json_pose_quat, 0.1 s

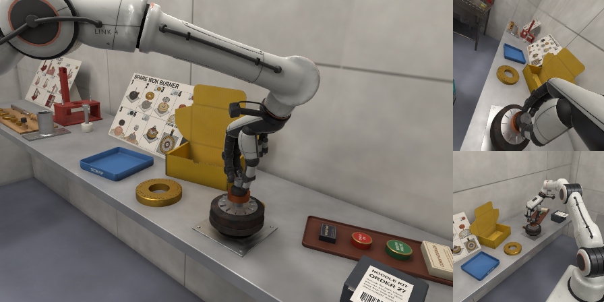R 620 -381 945, 0 0 -100, 54 84 -1, 25, tips 20 43 176, 34 89 178, 8 89 179, -14 61 79, -31 59 72. Camera -5 -717 1285, 80 49 -36, 54 -84 7
{"arm": {"position": [0.620, -0.381, 0.945], "rotation": [0.001, -0.279, -0.960, 0.003], "gripper": 0.025, "thumb": [0.020, 0.043, 0.176], "index": [0.034, 0.089, 0.178], "middle": [0.008, 0.089, 0.179], "ring": [-0.014, 0.061, 0.079], "little": [-0.031, 0.059, 0.072]}}

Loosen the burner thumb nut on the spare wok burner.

{"arm": {"position": [0.620, -0.381, 0.947], "rotation": [-0.002, -0.426, -0.905, 0.003], "gripper": 0.029, "thumb": [0.021, 0.042, 0.176], "index": [0.033, 0.092, 0.178], "middle": [0.008, 0.091, 0.179], "little": [-0.030, 0.059, 0.072]}}
